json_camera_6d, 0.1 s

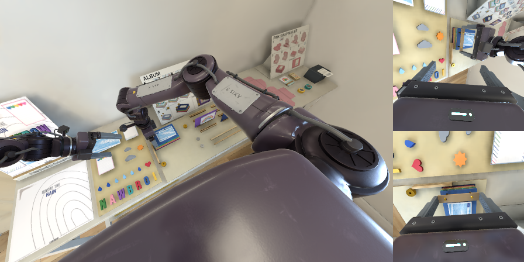R -243 33 715, 0 53 85, -51 -73 45, 99. L -352 63 552, 61 7 79, 61 -68 -41, 110. Base. Head -31 58. Camera 700, 0 -53 -85
{"right": {"position": [-0.243, 0.033, 0.715], "rotation": [-0.861, 0.430, -0.271, -0.509, -0.731, 0.455], "gripper": 0.099}, "left": {"position": [-0.352, 0.063, 0.552], "rotation": [-0.504, -0.734, 0.455, 0.613, -0.675, -0.411], "gripper": 0.110}, "base": [0.000, 0.000, 0.000], "head": [-0.537, 1.012]}

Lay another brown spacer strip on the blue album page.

{"right": {"position": [-0.243, 0.040, 0.727], "rotation": [-0.861, 0.430, -0.273, -0.509, -0.731, 0.454], "gripper": 0.088}, "left": {"position": [-0.352, 0.063, 0.552], "rotation": [-0.504, -0.734, 0.455, 0.613, -0.675, -0.411], "gripper": 0.110}, "base": [0.000, 0.000, 0.000], "head": [-0.536, 1.011]}
